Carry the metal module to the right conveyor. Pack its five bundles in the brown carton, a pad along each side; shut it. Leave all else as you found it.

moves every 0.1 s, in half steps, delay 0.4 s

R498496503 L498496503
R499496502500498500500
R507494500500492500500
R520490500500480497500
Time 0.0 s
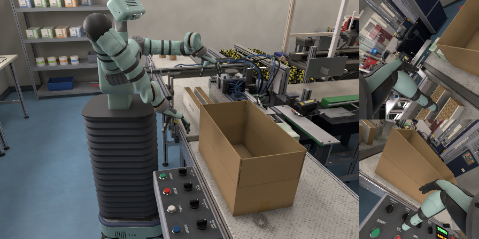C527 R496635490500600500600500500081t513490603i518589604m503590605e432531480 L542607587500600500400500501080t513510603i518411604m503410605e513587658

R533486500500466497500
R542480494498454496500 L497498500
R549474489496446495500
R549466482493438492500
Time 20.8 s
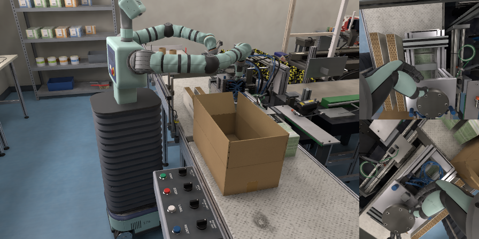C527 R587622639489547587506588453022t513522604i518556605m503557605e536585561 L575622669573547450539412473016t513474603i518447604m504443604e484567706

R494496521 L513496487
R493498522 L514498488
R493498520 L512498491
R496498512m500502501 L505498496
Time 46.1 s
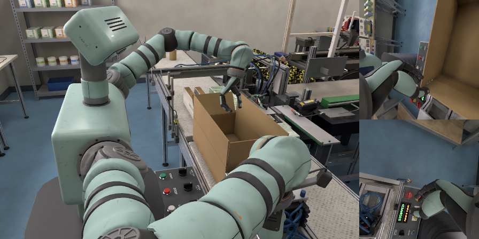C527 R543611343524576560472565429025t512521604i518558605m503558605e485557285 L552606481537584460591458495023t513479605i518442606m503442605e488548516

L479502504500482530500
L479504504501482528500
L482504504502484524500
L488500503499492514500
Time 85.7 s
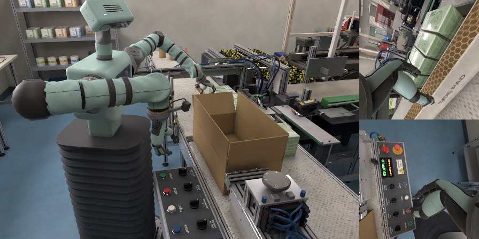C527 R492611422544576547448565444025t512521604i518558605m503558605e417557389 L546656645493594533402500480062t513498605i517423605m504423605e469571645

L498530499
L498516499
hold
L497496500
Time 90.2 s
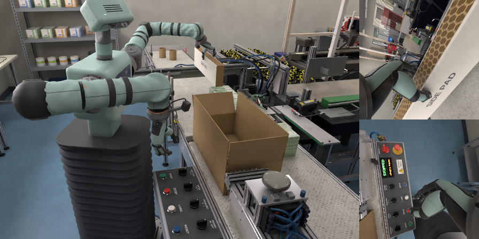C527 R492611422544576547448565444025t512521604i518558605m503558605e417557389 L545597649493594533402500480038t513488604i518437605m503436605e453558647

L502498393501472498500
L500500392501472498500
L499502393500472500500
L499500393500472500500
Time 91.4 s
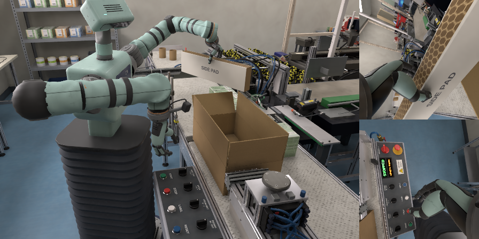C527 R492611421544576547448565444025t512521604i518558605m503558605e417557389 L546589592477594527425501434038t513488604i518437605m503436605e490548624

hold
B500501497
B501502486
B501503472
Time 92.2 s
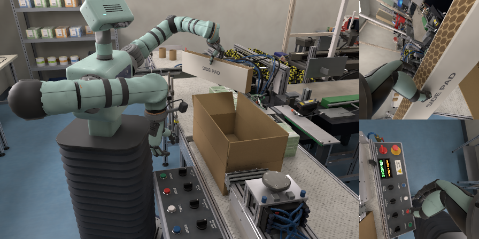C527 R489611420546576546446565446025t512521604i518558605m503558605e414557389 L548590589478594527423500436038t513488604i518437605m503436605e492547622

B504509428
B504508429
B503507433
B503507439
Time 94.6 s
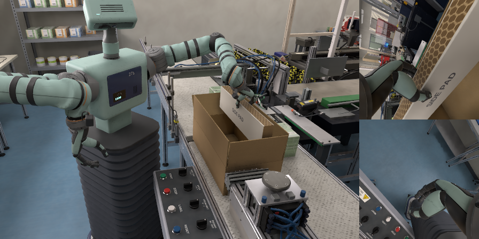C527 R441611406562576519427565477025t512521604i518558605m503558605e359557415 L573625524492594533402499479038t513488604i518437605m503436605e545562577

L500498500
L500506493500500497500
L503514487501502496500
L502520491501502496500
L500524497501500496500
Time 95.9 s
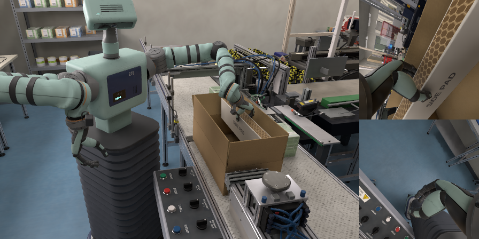C527 R441611406562576519427565477025t512521604i518558605m503558605e359557415 L574639521500594534402507480038t513488604i518437605m503436605e547572572

L502546504503500487500
L506540505503502490500
L511532506500502493500
L515524507
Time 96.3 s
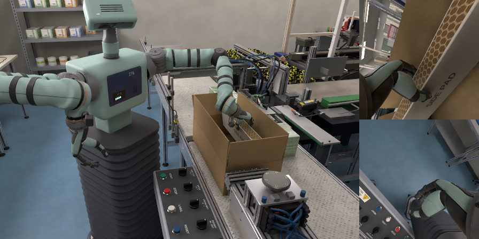C527 R441611406562576519427565477025t512521604i518558605m503558605e359557415 L576651522509593536404517480038t513488604i518437605m503436605e548579568

L518520506
L516516505
L505510504
L496506502
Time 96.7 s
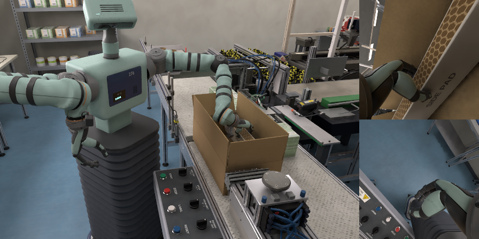C527 R441611406562576519427565477025t512521604i518558605m503558605e359557415 L578661522516591537405525481038t513488604i518437605m503436605e548586565

L494508501
L496508499
L497504500
hold
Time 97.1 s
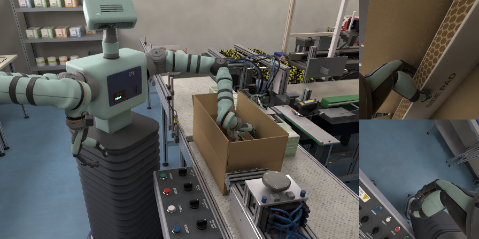C527 R441611406562576519427565477025t512521604i518558605m503558605e359557415 L581665523516591537405525481038t513488604i518437605m503436605e548589565

Lt502483497i499511498m500506499
hold
Lt502487498i500508498m500505499
Lt500496500i500503500m500502500
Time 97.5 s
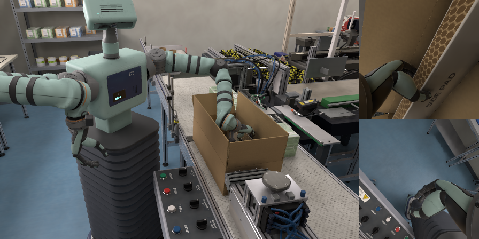C527 R441611406562576519427565477025t512521604i518558605m503558605e359557415 L580667523517591537405525481038t513488604i518437605m503436605e548591564

L498500503t500501500i501500500m500499500
L496498502t500501500i500499500
Lt500502500i500498500m500498500
L497494500t500502500i500498500m500497500
L497488498t500505500i500493500m500493500
L495480494i500493500
L493472492t500503500
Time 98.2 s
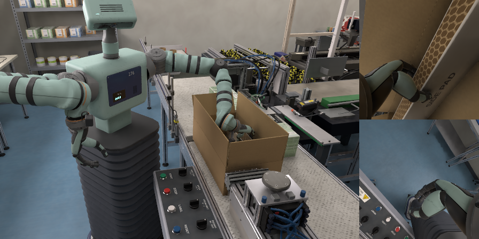C527 R441611406562576519427565477025t512521604i518558605m503558605e359557415 L580667522517591537405525481042t513490604i518435605m503435605e548591564

L491462488t500501500
L491452483
L490434480
L489418479t500499500
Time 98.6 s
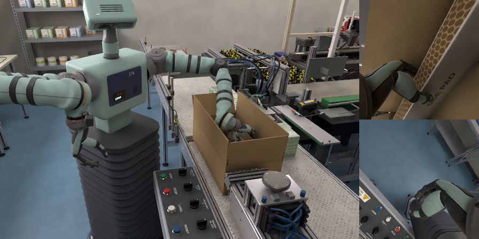C527 R441611406562576519427565477025t512521604i518558605m503558605e359557415 L579665521517591537405525481051t513494605i517429605m503429605e548589563

L493404487
L498392496
L499388502
L499390504
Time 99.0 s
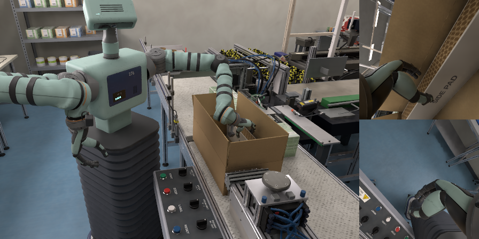C527 R441611406562576519427565477025t512521604i518558605m503558605e359557415 L577655518517591537405525481054t513495604i517427605m503428605e548583562

L504392508502504501500
L513400513503510502500
L525428524505522504500
L533456533505530504500
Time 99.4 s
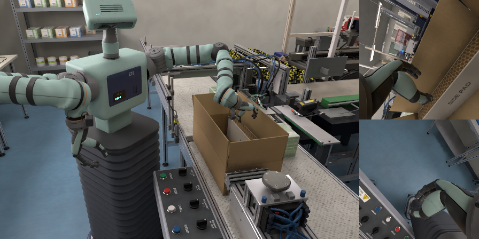C527 R441611406562576519427565477025t512521604i518558605m503558605e359557415 L576632515517591537405525481053t513494604i517427605m503428605e547570565

L538478539505534504500
L541490539505536504500
L539494538505536504500
L538496536504536505500
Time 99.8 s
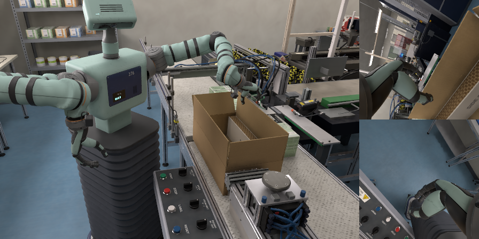C527 R441611406562576519427565477025t512521604i518558605m503558605e359557415 L579612518519591537403524490053t513494604i517427605m503428605e545560573

L536496535504538505500
L536496538505538504500
L536498538505536504500
L538498536504536505500
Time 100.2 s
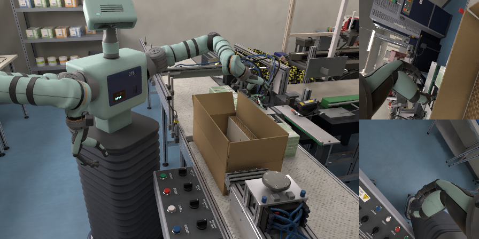C527 R441611406562576519427565477025t512521604i518558605m503558605e359557415 L588609526525590534404520517053t513494604i517427605m503428605e543564588

L538498536504536505500
L539498538504536505500
L539498538504536505500
L538496536504536505500
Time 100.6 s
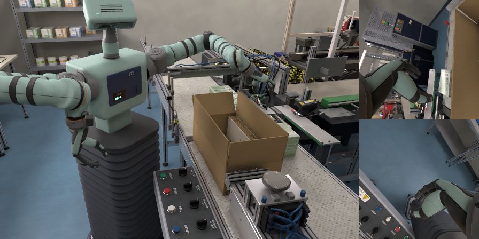C527 R441611406562576519427565477025t512521604i518558605m503558605e359557415 L597609533531590530412516544053t513494604i517427605m503428605e537564601

L536496535504536505500
L536496538505536504500
L538496536505536504500
L538494536505536504500
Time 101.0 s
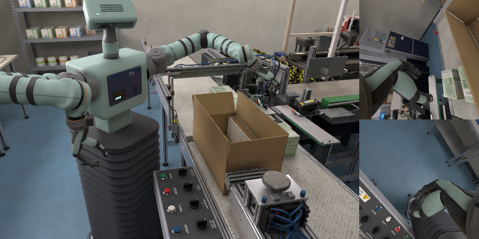C527 R441611406562576519427565477025t512521604i518558605m503558605e359557414 L606609541534591524426510567053t513494604i517427605m503428605e533564607

L539496538505538504500
L538496536505536504500
L534496531505534504500
L528496526503530502500
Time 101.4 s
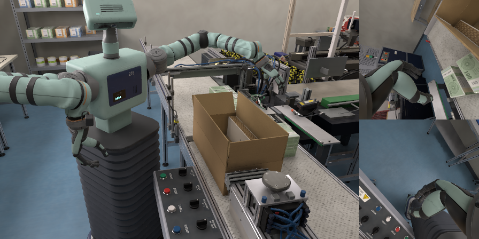C527 R441611406562576519427565477025t512521604i518558605m503558605e359557414 L615609548536592517447505585053t513494604i517427605m503428605e533565609

L516496515502516501500
hold
L497496500501500498500
hold
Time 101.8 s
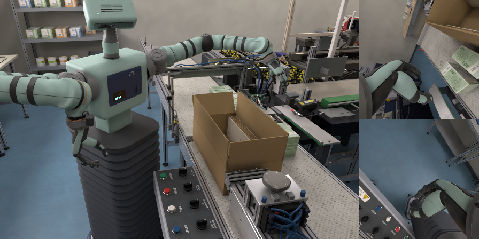C527 R441611406562576519427565477025t512521604i518558605m503558605e359557414 L623608556537593510472501596053t513494604i517427605m503428605e537569604

L496496502
Lt500505500i500494499m500497500
Lt500517498i500481495m500487498
Lt500529492i500470489m500477495
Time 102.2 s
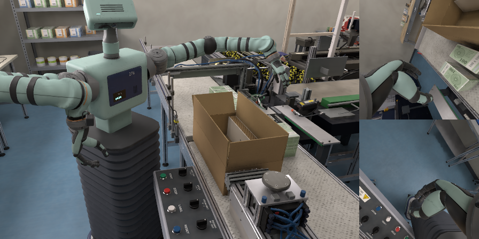C527 R441611406562576519427565477025t512521604i518558605m503558605e359557415 L626608558537593508479500598053t513494604i517427605m503428605e539570601

Lt500530487i500470486m500471490
Lt498522487i500479489m500474488
Lt500511491
L497496500m500491494
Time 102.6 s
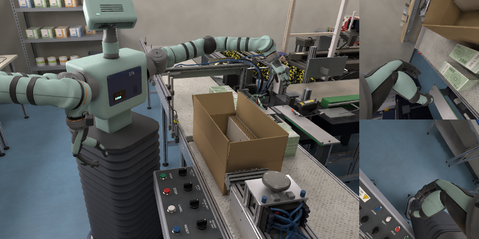C527 R441611406562576519427565477025t512521604i518558605m503558605e359557414 L626608558537593508479500598064t513499604i517421604m503424605e539570601

Lt501502497
Li500500499
B496503499
B490509499
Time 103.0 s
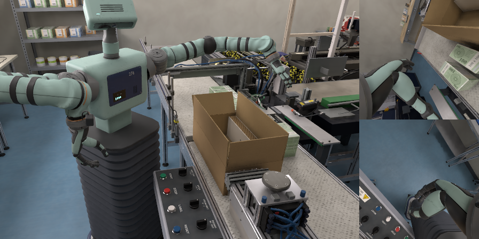C527 R441611406562576519427565477025t512521604i518558605m503558605e359557414 L626608558537593508479500598080t512529592i517390591m503393594e539570601

B483516500
B476522500
B470528500
B465533500
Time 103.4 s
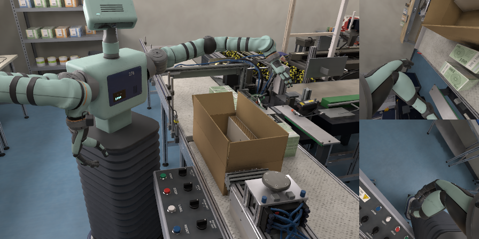C527 R441611407562576519427565478025t512521604i518558605m503558605e359557415 L626608558537593508479499598080t513531589i518390590m503389591e538570602

B459537500
B455540500
B453543499
B452545499
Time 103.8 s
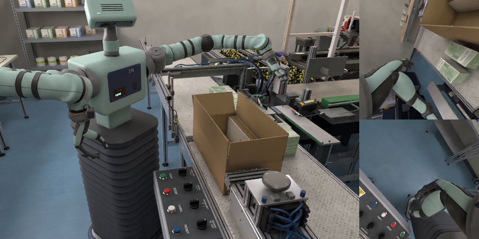C527 R439611420562576519427565477025t512521604i518558605m503558605e356557429 L623608571537593508479500598080t513531589i518390589m503389591e536570616

B450546500
B450545500
B451544500
B454543500
